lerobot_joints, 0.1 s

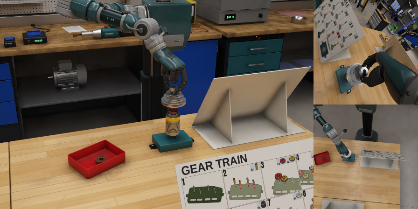R joints 119 48 -118 108 101 -42 7, 541 -80 1093, 1 -1 -100, 66 75 0, 24, tips 14 27 124, 24 66 125, 6 66 125, -10 43 56, -22 42 51. Torso joints 737. Base. Camera 1736 -421 1583, -89 21 -41, 22 97 1
{"j1.pos": 118.6, "j2.pos": 47.9, "j3.pos": -117.8, "j4.pos": 107.7, "j5.pos": 101.0, "j6.pos": -42.4, "j7.pos": 7.4, "grip.pos": 25, "thumb_x.pos": 13.5, "thumb_y.pos": 26.7, "thumb_z.pos": 124.3, "index_x.pos": 24.4, "index_y.pos": 66.0, "index_z.pos": 125.3, "middle_x.pos": 5.8, "middle_y.pos": 65.6, "middle_z.pos": 124.7, "ring_x.pos": -10.3, "ring_y.pos": 43.2, "ring_z.pos": 55.9, "little_x.pos": -21.8, "little_y.pos": 41.7, "little_z.pos": 50.7, "t1.pos": 736.9, "forward.pos": 0.0, "left.pos": 0.0, "turn_left.pos": 0.0}

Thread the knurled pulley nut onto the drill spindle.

{"j1.pos": 121.2, "j2.pos": 46.3, "j3.pos": -119.6, "j4.pos": 113.1, "j5.pos": 83.0, "j6.pos": -46.1, "j7.pos": 40.7, "grip.pos": 9, "thumb_x.pos": 17.9, "thumb_y.pos": 44.5, "thumb_z.pos": 119.2, "index_x.pos": 22.0, "index_y.pos": 56.3, "index_z.pos": 122.7, "middle_x.pos": 6.0, "middle_y.pos": 59.6, "middle_z.pos": 122.2, "ring_x.pos": -10.5, "ring_y.pos": 43.5, "ring_z.pos": 55.7, "little_x.pos": -21.4, "little_y.pos": 41.7, "little_z.pos": 50.7, "t1.pos": 735.7, "forward.pos": 0.0, "left.pos": 0.1, "turn_left.pos": 0.0}
